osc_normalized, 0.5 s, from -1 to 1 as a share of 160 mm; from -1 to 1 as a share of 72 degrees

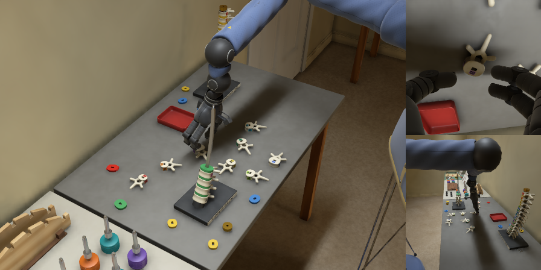R 750 -288 50, 22 -3 -97, 54 84 10, 48, tips 0 -36 159, 15 34 160, -15 34 160. Base. Camera 597 1093 1183, 8 -78 -62, -99 -11 0

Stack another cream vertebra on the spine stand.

[-0.019, 0.032, 0.003, -0.014, -0.010, -0.274, 0.37, 0.000, 0.000, 0.000, 0.000, 0.000, 0.000, 0.000, 0.000, 0.000, 0.000, 0.000, 0.000]
